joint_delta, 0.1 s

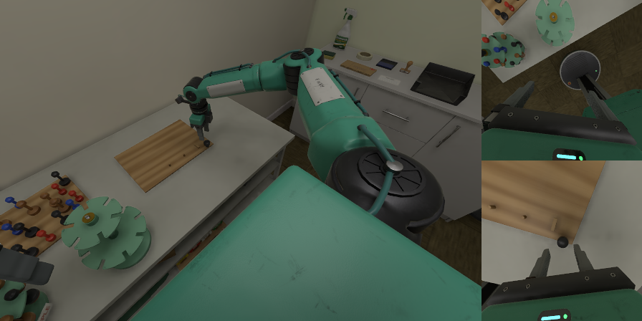R joints 84 50 -105 77 90 -70 -2, 665 -397 91, 0 0 -100, 50 -87 0, 48. L joints 108 38 -72 133 -60 100 -118, 336 122 430, 0 0 -100, -61 -79 0, 110. Torso joints 697. Base. Camera 109 -55 682, 44 -45 -78, -71 -70 0

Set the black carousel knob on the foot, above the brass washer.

R493498500495498506498500 B500500500
